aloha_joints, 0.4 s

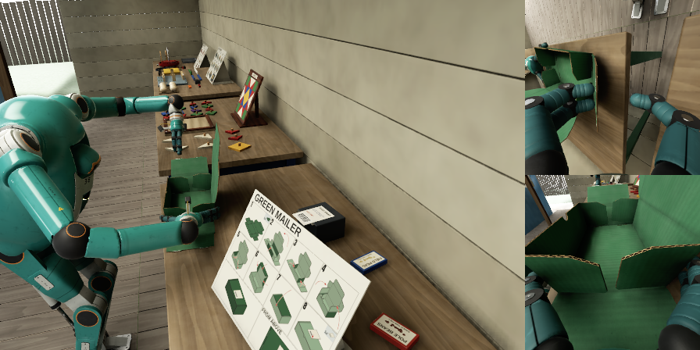R joints 51 53 -45 80 139 -59 -5, 494 -107 812, -2 95 -31, 100 2 -1, 126, tips 0 -97 130, 12 96 132, -12 96 132. L joints 36 76 -13 105 109 -80 -61, 433 286 894, 0 -59 -81, -4 81 -59, 45, tips 0 31 129, 12 -30 130, -12 -30 131. Torso joints 436. Base. Camera 624 -1299 1500, 10 90 -42, 99 -12 -3
[0.635, 1.325, -0.223, 1.832, 1.906, -1.395, -1.057, 0.35, 0.000, 0.031, 0.129, 0.012, -0.030, 0.130, -0.012, -0.030, 0.131, 0.898, 0.933, -0.789, 1.389, 2.425, -1.021, -0.084, 1.00, 0.000, -0.097, 0.130, 0.012, 0.096, 0.132, -0.012, 0.096, 0.132, 0.436, 0.000, 0.000, 0.000]

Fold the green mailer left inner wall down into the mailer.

[0.701, 1.300, -0.398, 1.879, 1.628, -1.399, -0.941, 0.36, 0.000, 0.031, 0.129, 0.012, -0.030, 0.130, -0.012, -0.031, 0.130, 0.898, 0.933, -0.789, 1.388, 2.425, -1.022, -0.085, 1.00, 0.000, -0.096, 0.131, 0.012, 0.096, 0.132, -0.012, 0.096, 0.132, 0.436, 0.000, 0.000, 0.000]
